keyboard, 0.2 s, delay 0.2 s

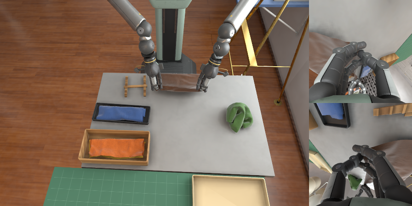R -23 991 741, 19 90 -40, 5 39 92, 0, tips 0 -1 143, 23 -8 143, 0 12 150, -23 -5 143. L 218 992 726, -32 87 -37, -6 -41 -91, 0, tips 0 2 143, 23 3 143, 0 -10 150, -23 7 143. Base. Camera 1870, -3 84 54, 100 4 0

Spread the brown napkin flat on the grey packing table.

-
